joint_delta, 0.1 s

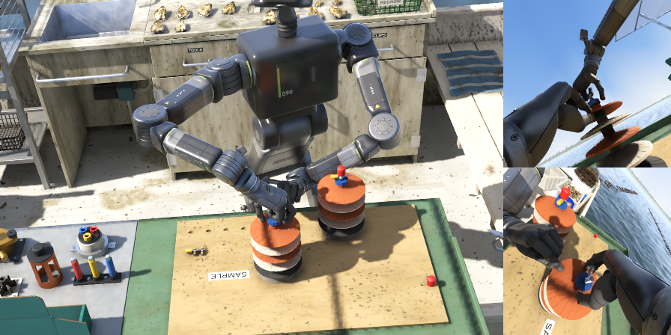R joints 98 60 -96 91 116 -61 -40, 491 -259 211, -1 -1 -100, 42 91 -1, 46, tips 15 16 124, 24 77 125, 6 77 125, -10 40 66, -21 40 59. L joints 64 -3 -114 85 -60 -79 121, 438 -223 172, 81 -54 -21, -17 12 -98, 0, tips 15 -40 124, 16 -53 125, 7 -45 63, -10 -43 56, -22 -42 51. Torso joints 365. Base. Camera 1807 -693 1538, -74 22 -64, 34 94 -8

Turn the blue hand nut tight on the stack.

R456421556355600314184499t500499500i500500500m500501500r500500500l500500500 L500501500502504503498500t504469484i507533480m500500500r500500500l500500500 B500500500
